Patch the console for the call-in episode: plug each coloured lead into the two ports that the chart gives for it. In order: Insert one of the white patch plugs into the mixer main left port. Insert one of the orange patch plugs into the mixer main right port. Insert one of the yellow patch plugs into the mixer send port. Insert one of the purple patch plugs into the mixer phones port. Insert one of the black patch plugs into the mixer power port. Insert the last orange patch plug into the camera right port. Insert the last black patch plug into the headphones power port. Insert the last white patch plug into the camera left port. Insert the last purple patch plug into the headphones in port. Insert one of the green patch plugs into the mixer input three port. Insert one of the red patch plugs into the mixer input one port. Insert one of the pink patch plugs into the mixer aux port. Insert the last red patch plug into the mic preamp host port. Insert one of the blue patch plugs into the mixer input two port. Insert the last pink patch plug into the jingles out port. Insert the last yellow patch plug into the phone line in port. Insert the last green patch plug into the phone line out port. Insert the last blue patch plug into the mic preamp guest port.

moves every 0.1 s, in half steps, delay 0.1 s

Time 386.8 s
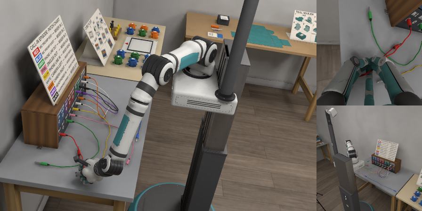C533 R456785527447571547580521557007t500488647i512496647m507509647r494509647l488496647e522656545

Rr502498498
R503498501
R504498500
R517494505500496500500
R529490510500492500500
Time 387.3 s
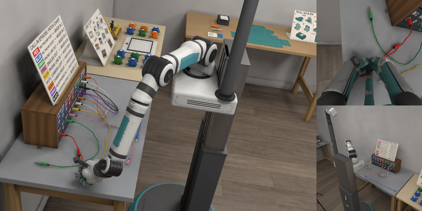C533 R457785527447571547579522557007t500488647i512496647m507509647r494509646l488496647e523655545

R544486516498488501500
R555486522498486501500m497498498
R562488530500482500500
R566490540500478500500
R562494547500474500500i499501499
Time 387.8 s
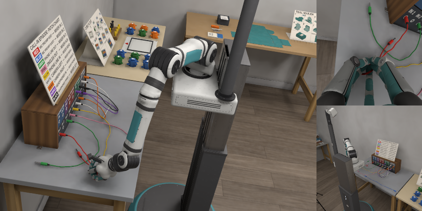C533 R471782533440571537569522569007t500488647i512496647m507509646r494509646l488496647e529643543

R556498554500474500500
R545504554500478500500
R535508549500482500500
R525512540502486499500r502498499
R517512530502490499500m496499499
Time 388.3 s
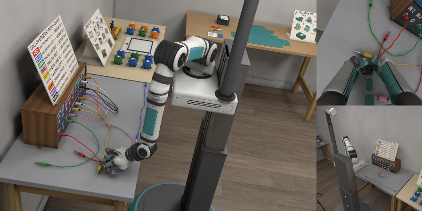C533 R482784545434571525554522581006t500488647i512496647m507509646r494509646l488496647e531639543

R509508518
Rr501498499
Rl502501499
hold
Rt500499499i500500499m498500498r501499499l501500499
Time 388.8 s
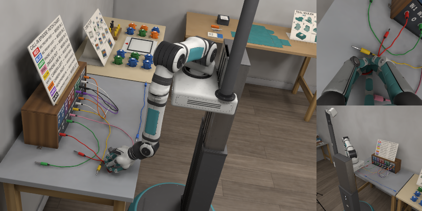C533 R483785547434571524553522582007t500488647i512496647m506509647r493509647l488496647e531639543

Rt500496499i504499499m501503498r498502499l497499498
Rt500492499i507498499m503507498r496506499l493498498
Rt500490500i510497500m506511499r493510499l488497499
Rt500489501i511496501m509515500r490514500l488496501
Rt500489501i512496501m510512502r491512501l488496502
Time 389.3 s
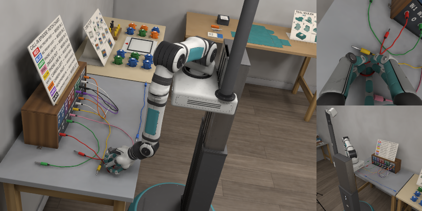C533 R482785547434571524553522582022t500479646i519494646m510516644r489515645l481494645e531639543

Rt500489500i511496500m509509502r493510501l490496501
Rr496505501
Rl496499500
hold
hold
hold
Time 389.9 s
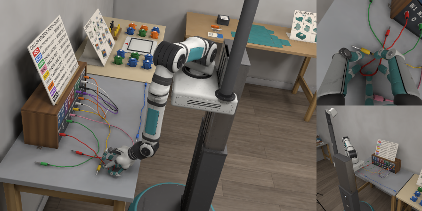C533 R483785547434571524553522582050t500467647i531490646m520527646r481526647l469490647e531639543

R501496502
R501494502497500497500
R503494501495500493500
R503494503497500491500
R503494501495498487500
R504492500495500487500
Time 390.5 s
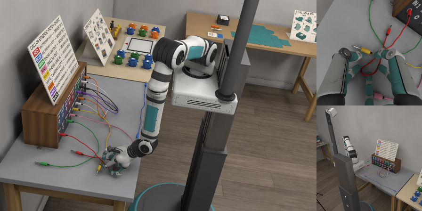C533 R483784547437575522554521582050t500467647i531490646m520527646r481527647l469490647e530637545

R506492500495500487500
R510490498495500487500
R510486498495500487500
R513482500496500489500
R515476499497500491500
